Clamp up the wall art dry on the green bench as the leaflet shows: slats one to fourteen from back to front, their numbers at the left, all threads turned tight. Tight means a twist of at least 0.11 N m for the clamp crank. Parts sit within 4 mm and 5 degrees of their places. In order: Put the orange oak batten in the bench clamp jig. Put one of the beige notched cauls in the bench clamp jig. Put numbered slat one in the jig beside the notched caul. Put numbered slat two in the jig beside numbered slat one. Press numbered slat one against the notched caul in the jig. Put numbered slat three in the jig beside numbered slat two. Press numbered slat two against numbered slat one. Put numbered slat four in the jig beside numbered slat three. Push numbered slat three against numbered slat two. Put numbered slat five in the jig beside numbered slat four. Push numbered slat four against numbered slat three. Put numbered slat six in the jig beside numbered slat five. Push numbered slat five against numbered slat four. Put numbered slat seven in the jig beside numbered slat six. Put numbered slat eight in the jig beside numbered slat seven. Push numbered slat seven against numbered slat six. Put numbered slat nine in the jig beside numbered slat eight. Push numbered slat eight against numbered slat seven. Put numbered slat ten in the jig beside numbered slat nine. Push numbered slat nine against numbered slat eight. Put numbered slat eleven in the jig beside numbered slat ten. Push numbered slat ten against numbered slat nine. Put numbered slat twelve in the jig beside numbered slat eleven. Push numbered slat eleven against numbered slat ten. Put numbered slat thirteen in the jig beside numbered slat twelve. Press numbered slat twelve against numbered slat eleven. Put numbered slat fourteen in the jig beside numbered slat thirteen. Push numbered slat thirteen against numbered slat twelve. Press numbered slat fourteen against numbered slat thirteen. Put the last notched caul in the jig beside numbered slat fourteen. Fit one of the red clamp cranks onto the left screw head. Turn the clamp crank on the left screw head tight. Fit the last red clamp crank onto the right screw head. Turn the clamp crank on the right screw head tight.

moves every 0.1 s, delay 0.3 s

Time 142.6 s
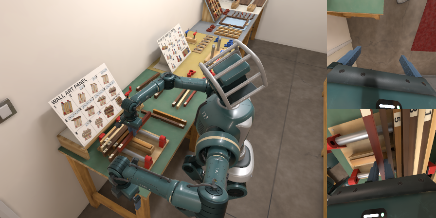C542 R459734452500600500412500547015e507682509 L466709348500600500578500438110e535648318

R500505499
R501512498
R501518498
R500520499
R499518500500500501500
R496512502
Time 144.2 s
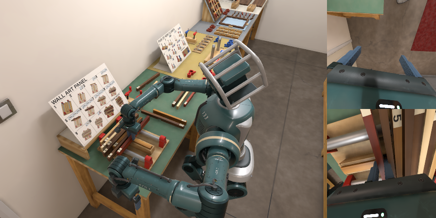C542 R456744452500600500412500547019e507687508 L466709348500600500578500438110e535648318

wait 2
R500499500
R501496499
R501485499
R501475500
R500477502
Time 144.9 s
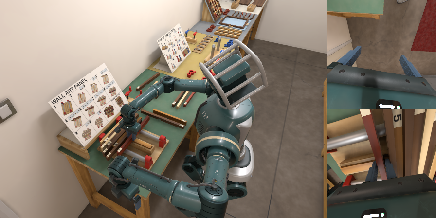C542 R456744452500600500412500547022e507687508 L466709348500600500578500438110e535648318

R502485505
R509486516
R518485527500500500505
R527491540
R533499548
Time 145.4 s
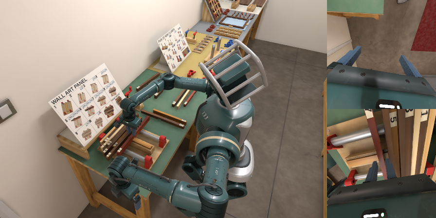C542 R458734455500600500411500546022e508682512 L466709348500600500578500438110e535648318

R535504551
R536504552
R537503552
R537503553
R537502554
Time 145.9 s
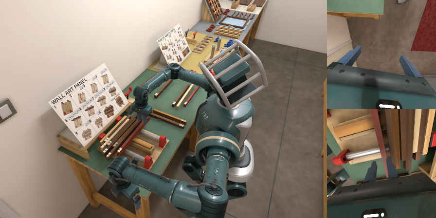C542 R474732480499600500412499547027e520682540 L466709348500600500578500438110e535648318

R536501553
R536501553e554498534
R537501553
R537501553
R537502553
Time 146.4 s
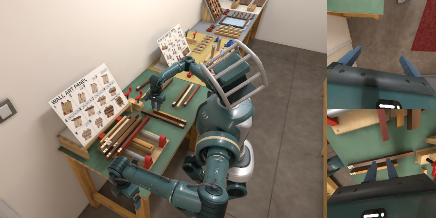C542 R493733508499600500412499547027e546683562 L466709348500600500578500438110e535648317

R536505552500499499500
R535510551
R534516550500500499500
R534519549
R531519545
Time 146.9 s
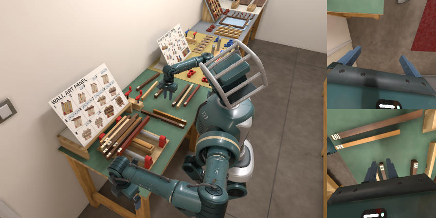C542 R512735536499600500411499546027e579684572 L466709348500600500578500438110e535648317

R528517540
R518512527
R510506514
R503502505
hold
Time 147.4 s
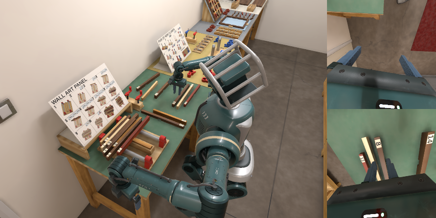C542 R527744557500600499411500546027e601683570 L466709348500600500578500438110e535648317

R500500500
R500500500
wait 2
R504504507
R508510515
R513519524
R514525528
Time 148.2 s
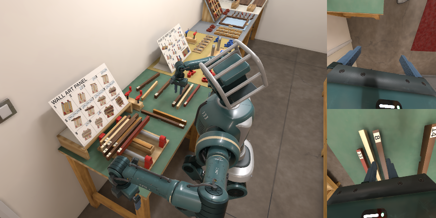C542 R528744559500600500411500546027e603683569 L466709348500600500578500438110e535648318

R511527520
R505525508
R501518501501500500500
R500508500
R500503500
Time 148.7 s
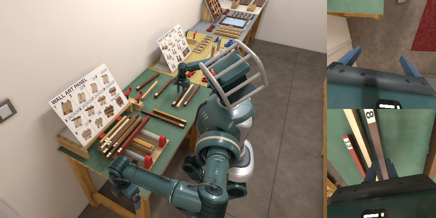C542 R534756570500600499411500546027e606682568 L466709348500600500578500438110e535648318

hold
hold
R500499500500500500473
hold
hold
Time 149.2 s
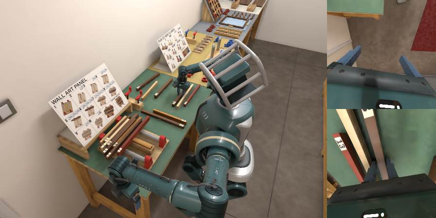C542 R534760570500600500411500546027e606683569 L466709348500600500578500438110e535648318

hold
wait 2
R500496500
R499491499
R497478496e504502500
R494467491e502502500
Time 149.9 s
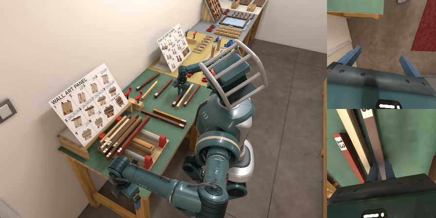C542 R534759570500600500411500546018e606682568 L466709348500600500578500438110e535648318

R486463478e493502503
R479466465
R473469455
R470470450499501500500
R469471450
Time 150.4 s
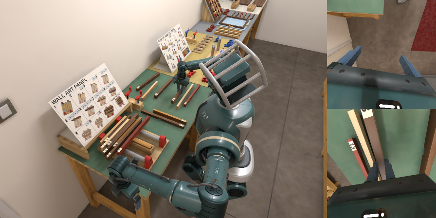C542 R530745563500600500411500546018e603683569 L466709348500600500578500438110e535648318

R469472449e446497504
R469477448e443494499 Le500498500
R468483446e439494494
R468491446e439494489
R467496444
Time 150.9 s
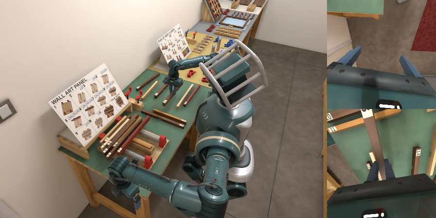C542 R514729537500600500412500547018e577682572 L466709348500600500578500438110e535647318

R466499443
R466500444
R466500444
R466500443
R465500443e452495457
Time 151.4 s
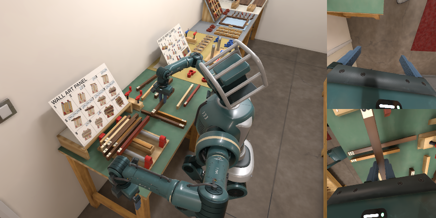C542 R497726507500600500412500547018e543680561 L466709348500600500578500438110e535647318

R465501444
R466504444
R466507444
R466510446
R466512446
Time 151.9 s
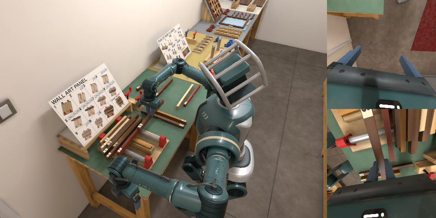C542 R479726477501600500412501547018e518679536 L466709348500600500578500438110e535647318

R468512449
R472510455
R480507470
R488505485
R494502495
